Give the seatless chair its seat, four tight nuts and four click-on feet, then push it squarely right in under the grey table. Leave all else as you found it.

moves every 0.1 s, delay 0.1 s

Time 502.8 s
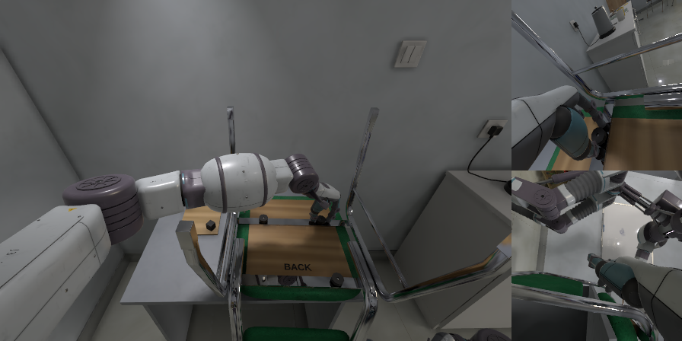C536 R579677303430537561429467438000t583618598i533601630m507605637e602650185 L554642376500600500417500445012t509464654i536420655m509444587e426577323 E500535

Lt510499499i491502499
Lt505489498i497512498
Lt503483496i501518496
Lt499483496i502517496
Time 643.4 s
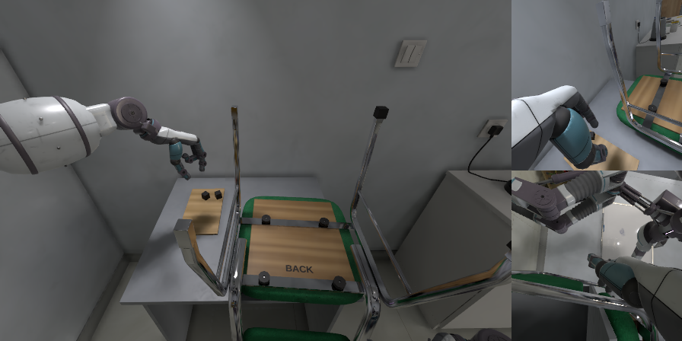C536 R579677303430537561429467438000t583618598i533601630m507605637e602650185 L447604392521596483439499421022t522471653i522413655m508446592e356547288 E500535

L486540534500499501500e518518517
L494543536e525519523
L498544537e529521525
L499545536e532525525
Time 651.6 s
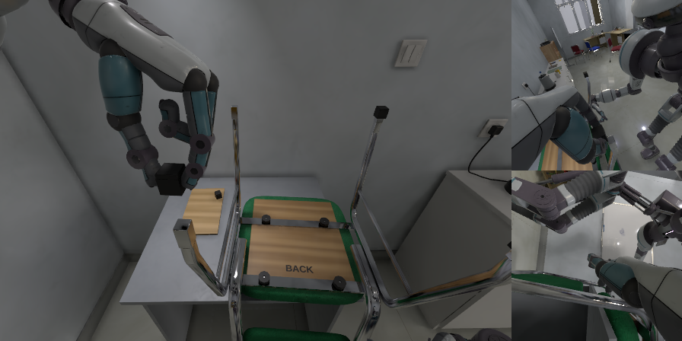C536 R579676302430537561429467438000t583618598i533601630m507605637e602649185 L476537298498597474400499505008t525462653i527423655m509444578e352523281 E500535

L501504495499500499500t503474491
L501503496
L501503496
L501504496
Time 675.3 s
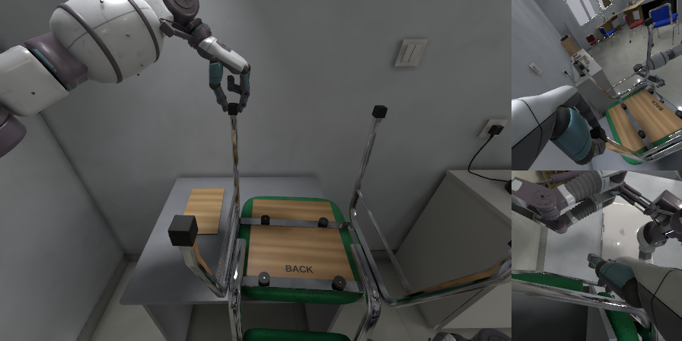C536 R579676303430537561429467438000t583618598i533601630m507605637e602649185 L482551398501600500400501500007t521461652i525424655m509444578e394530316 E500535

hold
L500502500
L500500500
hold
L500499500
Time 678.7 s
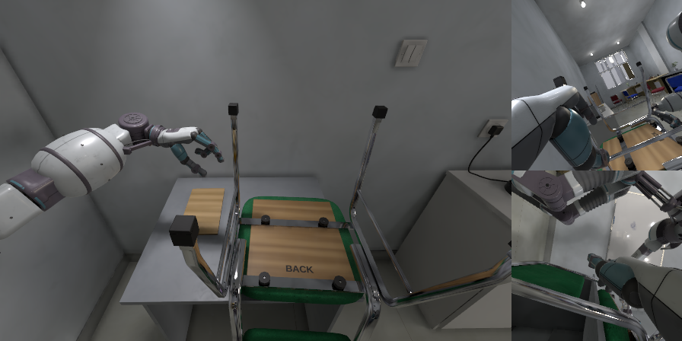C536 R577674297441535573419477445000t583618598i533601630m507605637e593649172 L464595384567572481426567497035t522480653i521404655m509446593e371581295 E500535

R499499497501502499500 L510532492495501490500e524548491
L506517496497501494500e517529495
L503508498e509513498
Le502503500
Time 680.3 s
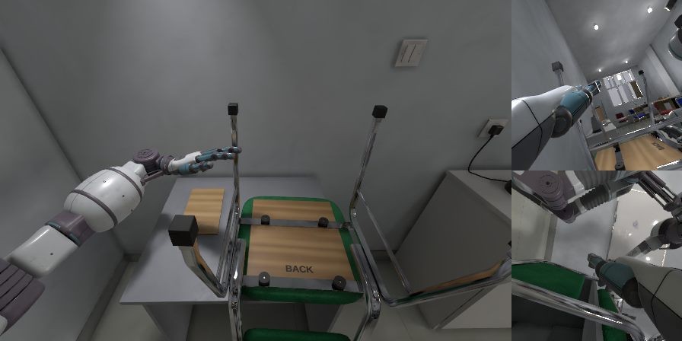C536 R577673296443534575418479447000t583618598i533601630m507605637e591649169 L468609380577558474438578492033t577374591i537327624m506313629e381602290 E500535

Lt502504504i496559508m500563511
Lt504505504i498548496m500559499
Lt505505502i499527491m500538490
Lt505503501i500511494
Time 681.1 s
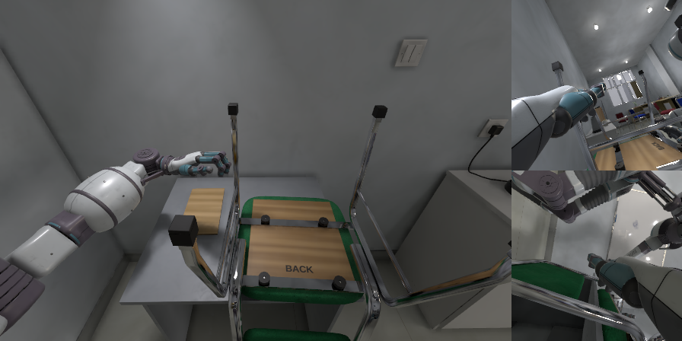C536 R577673296443534575418479447000t583618598i533601630m507605637e591649169 L468609380577558474438578492000t584382598i533399630m507394638e381602291 E500535

L501500500e516520497
Le519524497
R500500500 Le521522498
Le523521498
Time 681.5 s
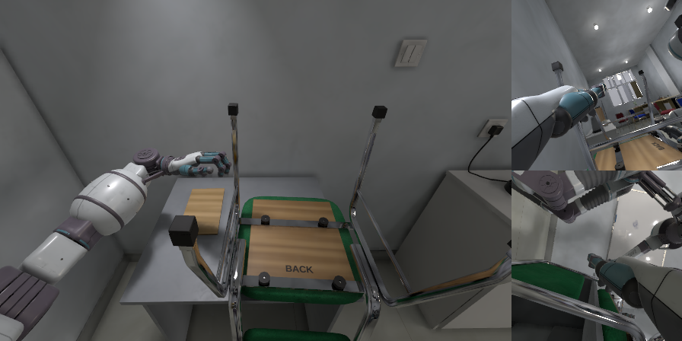C536 R577673296443534575418479447000t583618598i533601630m507605637e591649169 L468609380577558475438578492000t584382599i533399630m506394638e387609290 E500535

Le525520499
Le526519499
Le527518500
Le528517501
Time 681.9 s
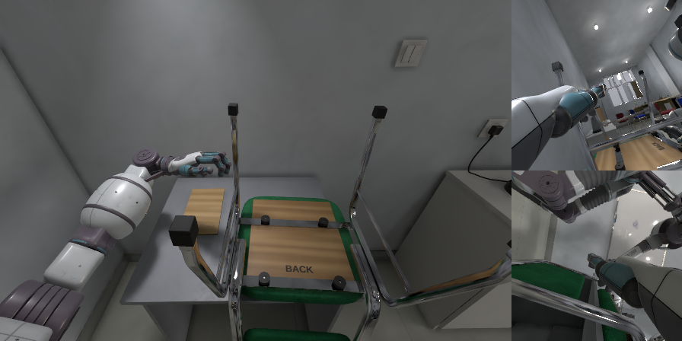C536 R577673296443534575418479447000t583618598i533601630m507605637e591649169 L468609381577558475438578492000t584382599i533399630m506394638e396618289 E500535

Le527514502
hold
hold
hold
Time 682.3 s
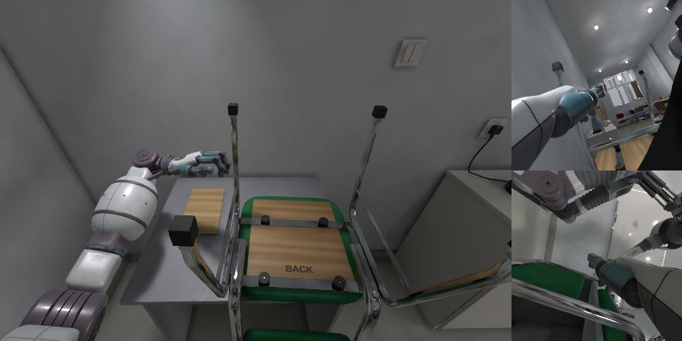C536 R577673296443534575418479447000t583618598i533601630m507605637e591649169 L468609381577558475438578492000t584382599i533399630m506394638e406623289 E500535

hold
hold
R496502505 L506506496500500499500
R492505511500499500500 L514512491500499499500
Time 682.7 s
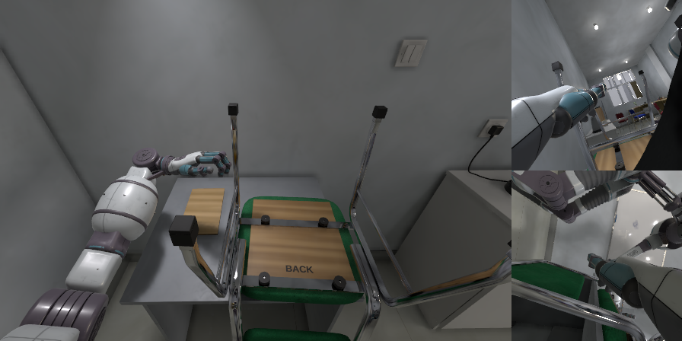C536 R577673296443534575418479447000t583618598i533601630m507605637e591649169 L468609381577558475438578492000t584382599i533399630m506394638e406623289 E500535

R487508518 L523521487
R485509522 L528523487500499499500
R484509522 L528524488
R487509520500500500500 L524521491
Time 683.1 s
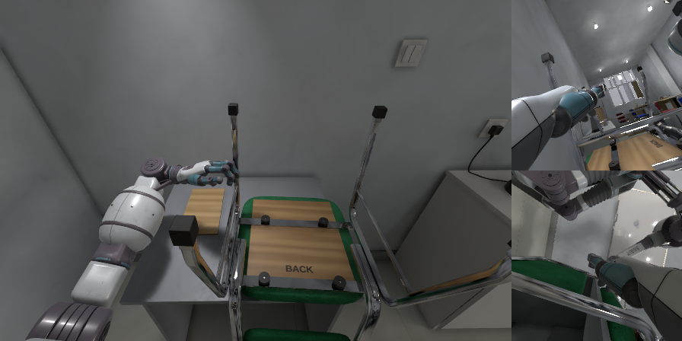C536 R572676303442534574419479446000t583618598i533601630m507605637e590651175 L477616376578558475439579491000t584382599i533399630m506394638e410629284 E500535

R490508518 L520518492
R493508517 L517518493
R498507515 L512517495
R502505513 L507516496
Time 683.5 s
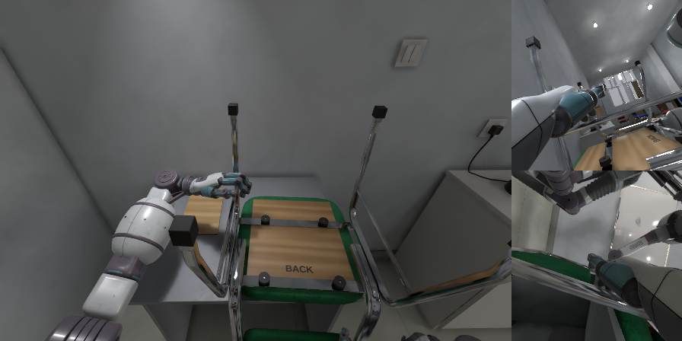C536 R567680311442533574419479446000t583618598i533601630m507605637e589654182 L486624373578557476439579491000t584382599i533399630m506394638e414634280 E500535

R503504510 L503512497
R501502507 L502508497
R500502504 L502505498
R499501503 L503503499
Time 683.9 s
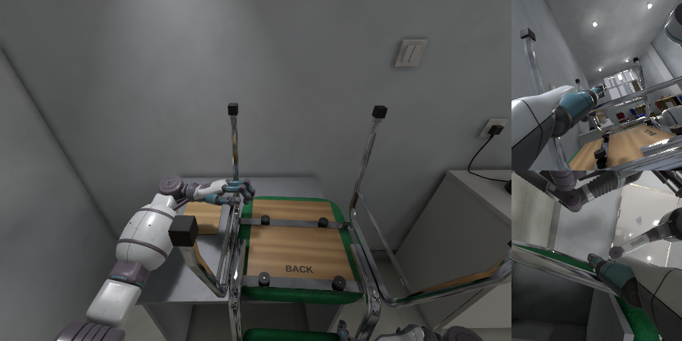C536 R568681315442533574419479446000t583618598i533601630m507605637e589655186 L488629371578557476439579491000t584382599i533399630m506394638e415636278 E500535

R499501503 L503502499
R499501503 L503502499
R499501502 L502502499
hold
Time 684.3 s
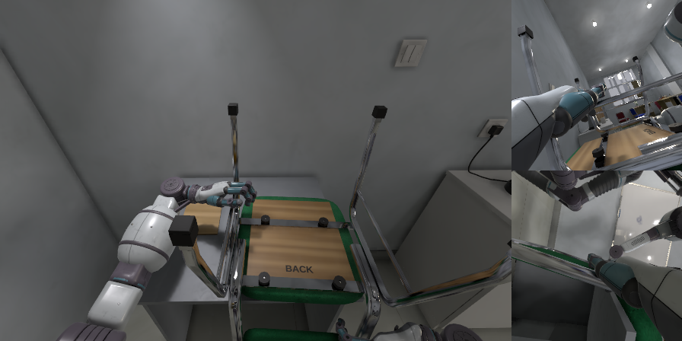C536 R568682316442534574419479446000t583618598i533601630m507605637e589655188 L489631371578557476439579491000t584382599i533399630m506394638e416637278 E500535

hold
Ri499488495m500487494 Li499512494m500514494
Ri499483492m500482491 Li499516491m500518490
Ri500484491m500483490 Li499515491m500517490
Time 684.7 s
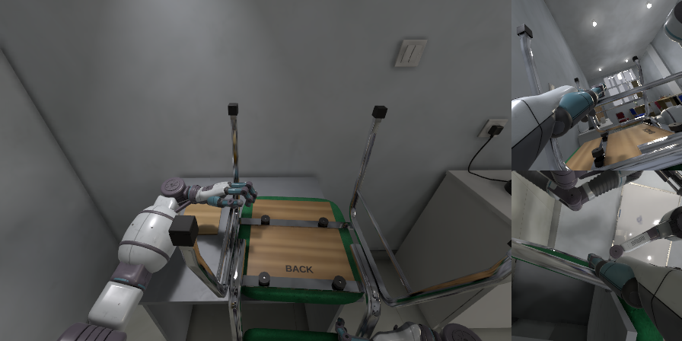C536 R567682316442534574419479446000t583618598i533600629m507605637e589655188 L489631371578557476439579491000t584382599i533400630m506395638e416637278 E500535

Ri500487490m500485489 Li500514490m500515488
Ri500489489m500487488 Li500512489m501513488
Ri500490488m500489487 Li500510488m501511487
Ri500492488m500491486 Li500508488m500509486
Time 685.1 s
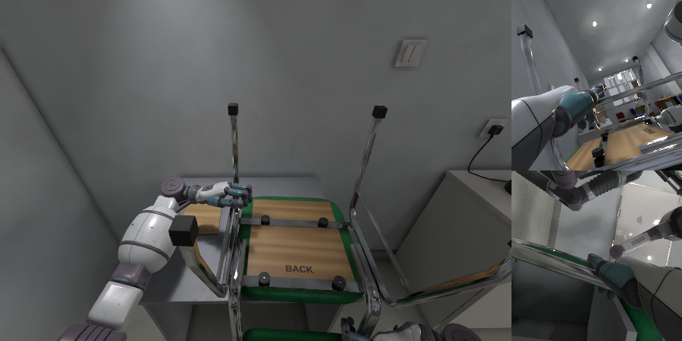C536 R567682316442534574419479446000t583618598i532577615m507579620e589655188 L489631371578557476439579491000t584382599i532423614m507421620e416637278 E500535

Ri500499499m500492486 Li500508488m500509486
Ri499501503m500491486 Li500508487m500509486
Rm500491485 Li500507487m500509485
Ri500499499m500493488 Li500506486m500507485
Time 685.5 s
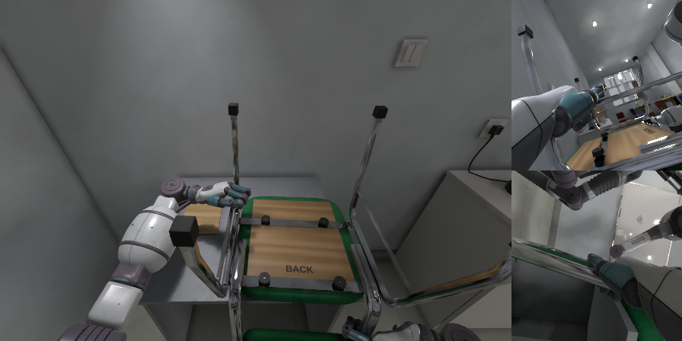C536 R567682317442534574418479446000t583618598i532573610m507567602e589655188 L489631371578557476439579491000t584382599i532434598m507433602e416637278 E500535

Rm500500499 Lt499500500i499500500m500499500
Rt498501500i500498497m500500499 Lt497499499i500500499m500500499
Rt495502499i500497496m500500497 Lt496498499i500500499m500500498
Rt494503499i500496495m500500496 Lt495497499i501500497m500500497
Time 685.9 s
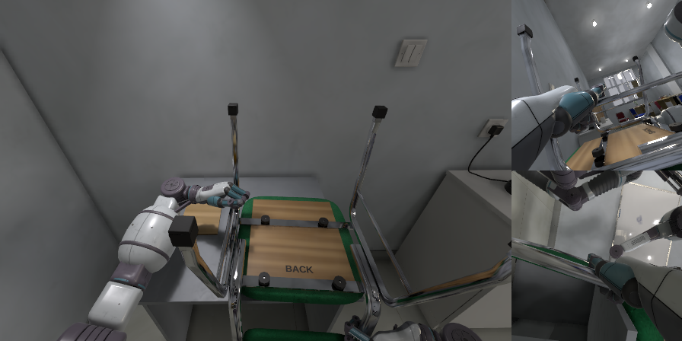C536 R567682317442534574419479446000t583618598i532572609m507562595e589655188 L489631371578557476439579491000t582382598i532438590m507437594e416637278 E500535

Rt494503499i500496494m500500495 Lt494497499i500500496m500500496
Rt495502499i500496494m500500496 Lt494497499i500500496m500500496
R499499498t500500501m500499494 Li500500495m500500495
R498499498t505498501i500497495m500500494 Lt496499499m500500496
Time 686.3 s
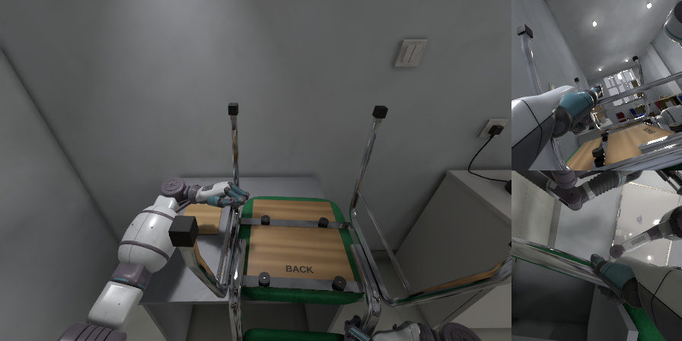C536 R567682317442534574419479446000t577621597i532568605m507561591e589655188 L489631371578557476439579491000t577379597i532438586m507438589e416637278 E500535

R497500498t508496502i500497495m500500494 Lt497499499
R497500498t505497501i500497494m500500494 Li500500498m500500497
R496500498 Lt499500500i500500497m500500497
R495499498i500497494m500500495 Lm500500497
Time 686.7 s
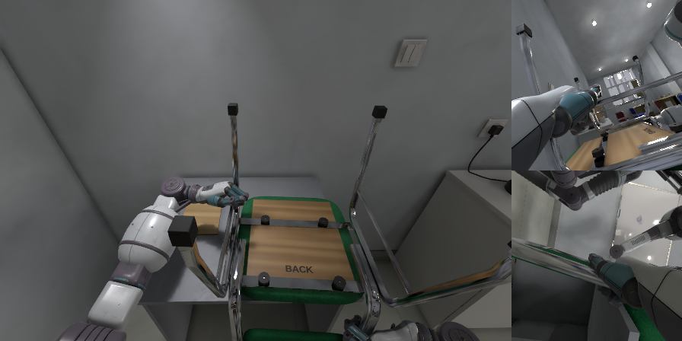C536 R566682317442534574419479446000t582619598i532564602m507558585e589655188 L489631371578558476439579491000t572377596i532437582m507437583e416637278 E500535

R495499497m500500495 L500500500i501499496m500499495
R494499497i500498494m500501495 L501500500i501499496m500499495
R493499498i500498494m500501494 L501500499i500499496m500499495
R493499498i500498494m500501494 L501500499i500499496m500499495
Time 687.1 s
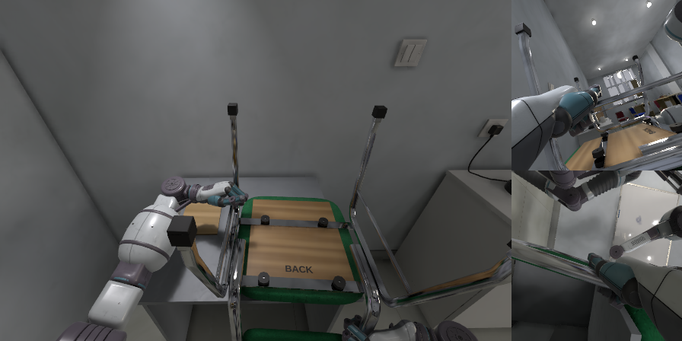C536 R565682317441534573419478445000t583618597i532561599m507555582e589655188 L490631371578558476439579491000t571377596i533438579m507438580e416636278 E500535

R493499498i500498494m500501494 L502500499i500499496m500499495
Ri500498494m500501494 Li500499496m500499495
Ri500498494m500501494 Li500499496m500499495
Rm500501494 Li500499496m500499495
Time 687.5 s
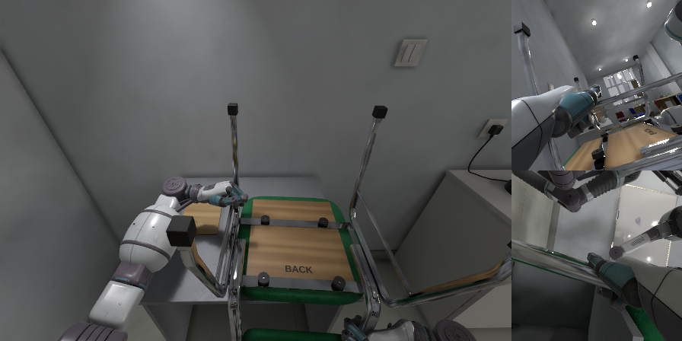C536 R564682317440535572420478444000t584618597i532558596m507553578e589655189 L490630371578558476439579491000t571377596i533439576m507440577e416637278 E500535

Ri500498494m500501495 Li501499496m500499495
R496499498m500502495 Li501499496m500499495
R497499498i500499494m500502495 L498501500500499499500i500499496m500498495
R499499500i500499494m500502495 Li500499496m500498495
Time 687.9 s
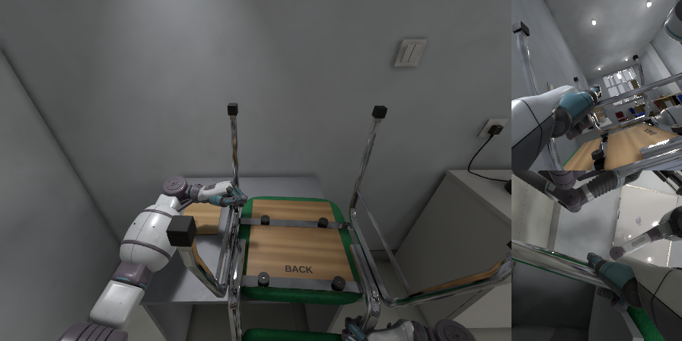C536 R563682317440535572420478444000t585618597i531555594m507551573e589655189 L491630371578558475439578492000t571377596i533441574m507442573e416637278 E500535

Ri500499494m500502495 Li500499496m500498495
R499500500i501499494m500502495 Lm500498495
Ri501499494m500502495 Lm500498495
Ri500499494
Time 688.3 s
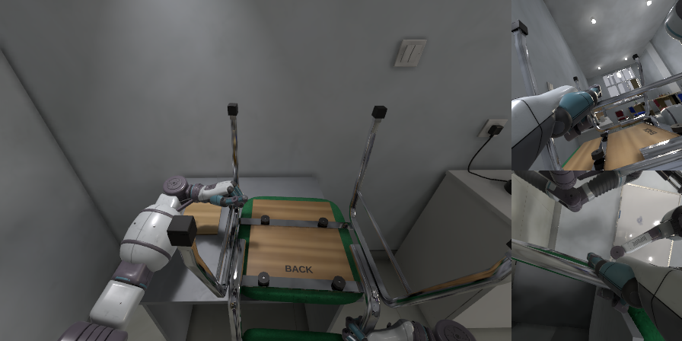C536 R563682317441535573419479445000t585618597i531554593m507551571e589655189 L491630371577559476438578492000t571377596i533442572m507444570e416637278 E500535

Ri500499494
Ri500499494
Ri500499494
R498499499i500500494
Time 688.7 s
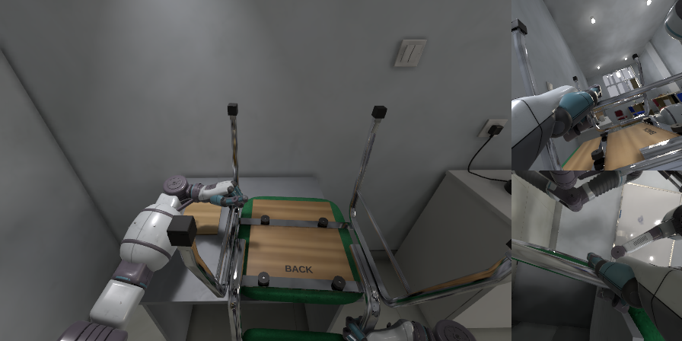C536 R564683317442536573419480445000t585618597i531551590m507551570e589655188 L491630371577559475437578492000t571377596i533442571m507444568e416636279 E500535

R497498498i500500494
R496498497i501500494
Ri501500494
Ri501500494
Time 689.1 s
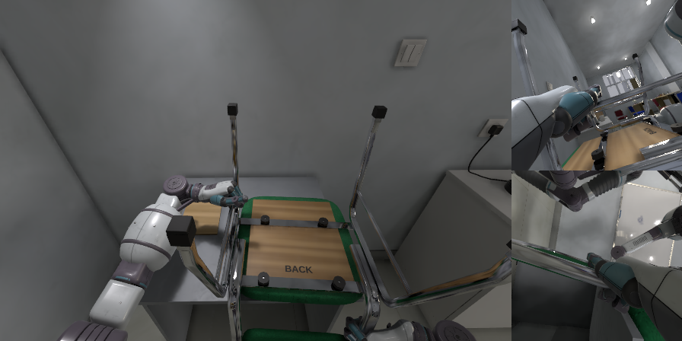C536 R563682317441536573419479445000t585618597i531548585m507550570e588655188 L491630371577559476437578492000t571377596i533442571m507444568e416636278 E500535

Ri500500494
Ri500500494
Ri500500494
Ri500501494
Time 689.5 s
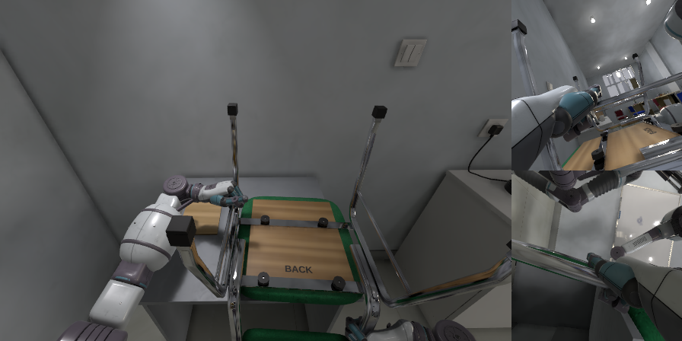C536 R563682317441535572420479444000t585617597i532547580m507550570e588655188 L491630371577559476437578492000t571377596i533442571m507444568e416636278 E500535

R498499497 L495501501
R500500496 L494500502
R501501495 L492500503
R503501494 L491499504
R503500494 L490497504
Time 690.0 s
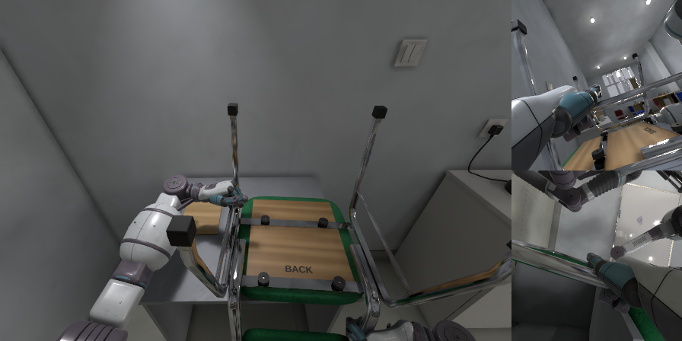C536 R563683317441536573419479445000t585617598i531547578m507550570e588655188 L491630371576560476437577492000t571377596i533442571m507444569e416636279 E500535

R503497493 L490494504
R503491493 L491488503
R503484494 L491481503
R504476494 L492473502
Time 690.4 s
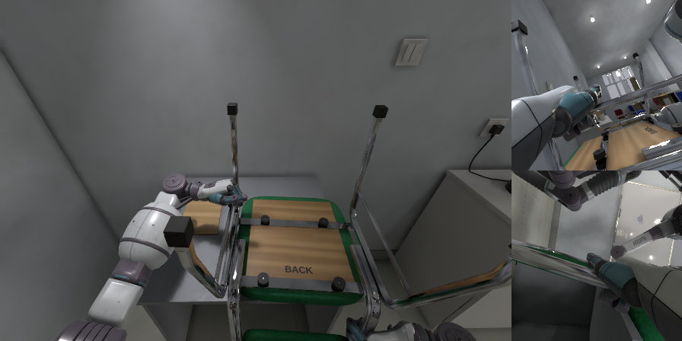C536 R563681315442536573418479446000t585617598i532547578m507550570e588655186 L490629370576560476437577492000t571377596i533442571m507444568e416636278 E500535

R504471495 L493465502
R504470494 L494463501
R504472495 L494465502
R504476495 L493469502
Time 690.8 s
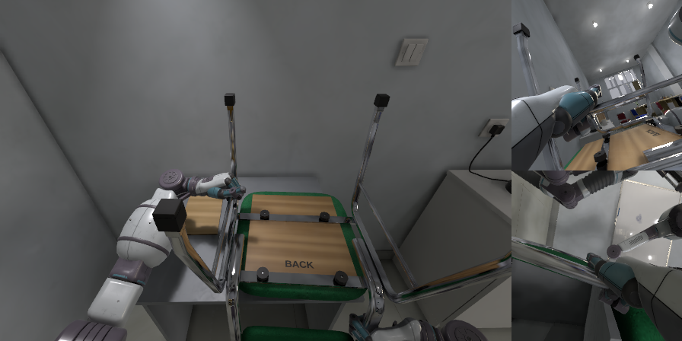C536 R563673315443534574418480446000t586617597i532547578m507550570e588655184 L491621370579557476440579491000t571377596i533442571m507444568e416636278 E500535

R504481496 L493475502
R504487495 L493480502
hold
hold
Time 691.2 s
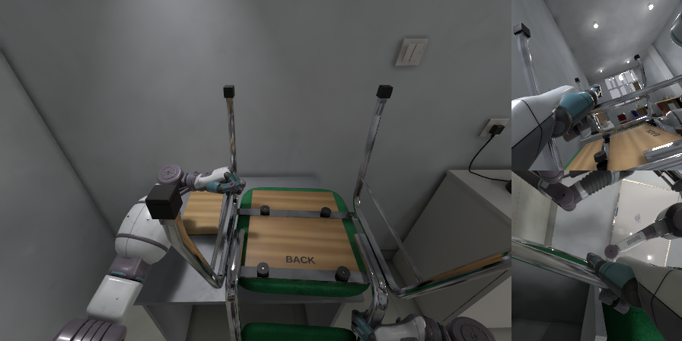C536 R563668315443534575418480446000t586617597i532547578m507550570e590654184 L491617371579557476440580491000t571377596i533442571m507444568e416635279 E500535

hold
hold
B498500500
B492501500
B482502500
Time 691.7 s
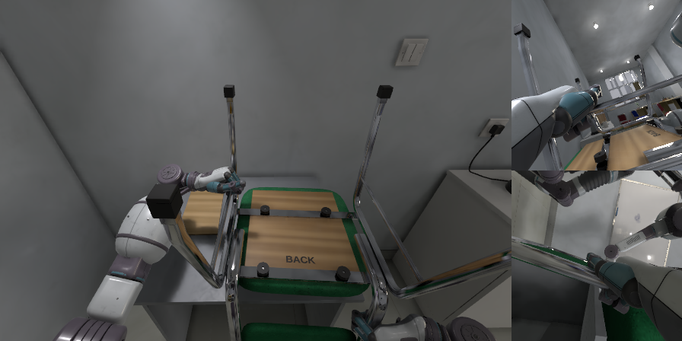C536 R563668315443534575418480446000t586617597i532547578m507550570e589654184 L491617370579556476440580491000t571377596i533442571m507444568e416635279 E500535

B471504500
B461505499
B452506499
B444506499
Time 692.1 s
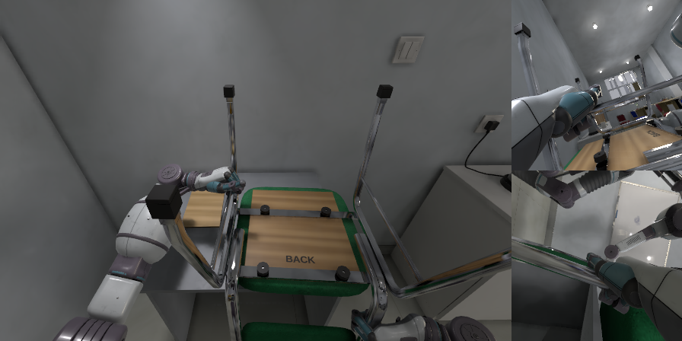C536 R563668315443534575418480446000t586617597i532547578m507550570e589654183 L491617370579556476440580491000t571377596i533442571m507444568e416635278 E500535

B438507500
B434507500
B431508499
B430508499
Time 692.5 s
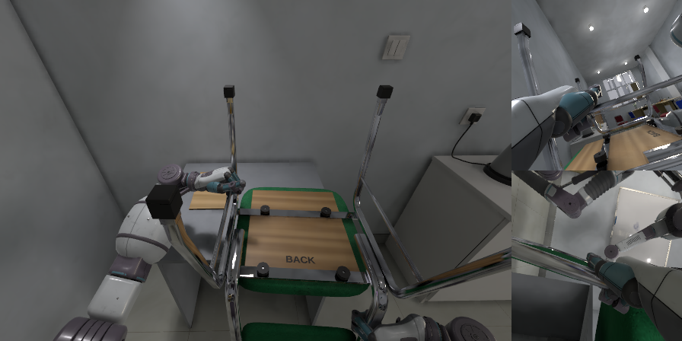C536 R563668315443534575418480446000t586617597i532547578m507550570e589654184 L491617370579556476440580491000t571377596i533442571m507444568e416635279 E500535

B430509499
B432508499
B435508499
B440507499
